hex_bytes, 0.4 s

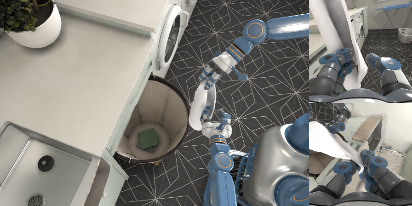R 158 766 443, -66 57 -49, -46 -82 -33, 0, tips 0 -7 117, 18 8 120, -21 5 118. L 201 900 377, 6 23 97, 99 8 -8, 22, tips 0 23 116, 15 -21 117, -15 -22 117. Camera 1898, -3 90 43, 100 4 0

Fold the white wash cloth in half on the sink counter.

800800800800800800FFF8008008008008008008008008007F48908BD800800800CF5800800800800800800800800800
